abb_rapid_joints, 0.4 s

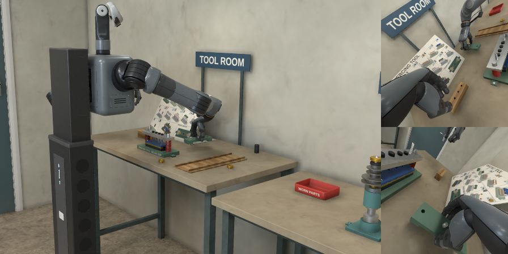R joints 56 32 -60 77 89 -55 -42, 609 11 861, 1 4 -100, 10 99 4, 43, tips 16 15 124, 26 75 124, 6 75 124, -13 40 62. L joints -15 53 26 131 73 -81 -8, 439 388 1015, 0 0 -100, -89 46 0, 18, tips 17 -29 124, 25 -64 125, 6 -64 125, -13 -40 67. Torso joints 686. Base. Camera -891 -1736 1393, 62 75 -20, 77 -64 1
T_ROB_R: MoveAbsJ [56.3,32.1,-59.9,77.1,89.2,-54.6,-42.2], vmax, fine, tool0;
T_ROB_R: g_MoveTo 43.5;
T_ROB_R: Set_thumb [15.7,14.9,123.7];
T_ROB_R: Set_index [26.1,74.6,124.5];
T_ROB_R: Set_middle [5.6,75.0,124.5];
T_ROB_R: Set_ring [-13.2,40.3,61.7];
T_ROB_L: MoveAbsJ [-15.4,53.4,26.0,131.4,72.5,-81.0,-8.4], vmax, fine, tool0;
T_ROB_L: g_MoveTo 18.3;
T_ROB_L: Set_thumb [16.9,-29.2,123.9];
T_ROB_L: Set_index [25.1,-64.2,124.5];
T_ROB_L: Set_middle [5.6,-63.8,124.7];
T_ROB_L: Set_ring [-13.1,-40.5,66.6];
Set_torso [685.8];
Set_base [0.0,0.0,0.0];

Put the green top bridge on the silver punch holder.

T_ROB_R: MoveAbsJ [52.5,42.1,-61.2,106.5,60.4,-53.6,8.7], vmax, fine, tool0;
T_ROB_R: g_MoveTo 29.0;
T_ROB_R: Set_thumb [20.1,55.7,110.6];
T_ROB_R: Set_index [24.1,54.1,118.7];
T_ROB_R: Set_middle [5.6,52.9,117.4];
T_ROB_R: Set_ring [-13.2,41.3,57.9];
T_ROB_L: MoveAbsJ [-15.6,53.3,26.3,131.6,72.6,-81.0,-8.5], vmax, fine, tool0;
T_ROB_L: g_MoveTo 17.8;
T_ROB_L: Set_thumb [17.0,-28.6,123.9];
T_ROB_L: Set_index [25.0,-64.3,124.5];
T_ROB_L: Set_middle [5.6,-63.7,124.8];
T_ROB_L: Set_ring [-13.2,-40.4,66.7];
Set_base [-0.2,0.0,0.0];
